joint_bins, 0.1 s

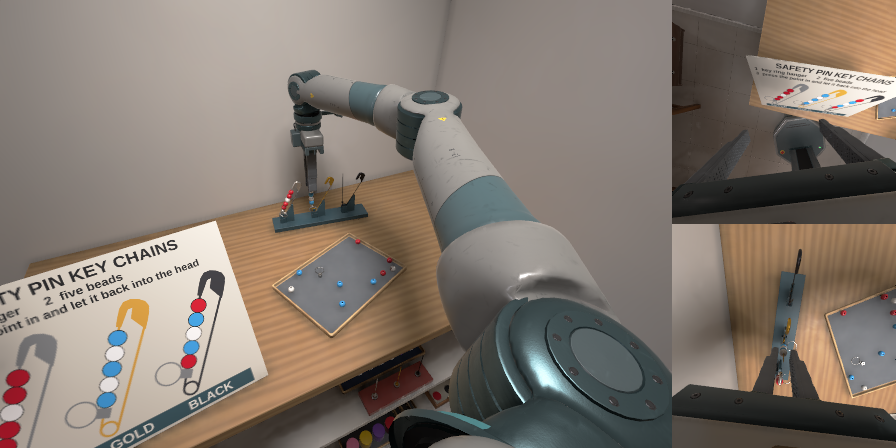R joints 98 53 -101 53 -83 89 -59, 694 -598 951, 0 0 -100, -85 52 0, 21. L joints 121 28 -91 104 -60 96 -103, 514 94 1172, 0 0 -100, 0 -100 0, 128. Torso joints 663. Base. Head -48 37. Camera 115 -66 1402, 54 -59 -60, -74 -67 0

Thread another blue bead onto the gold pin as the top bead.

134 130 127 133 128 133 131 42 128 128 128 128 128 128 128 255 128 128 128 128 128 128
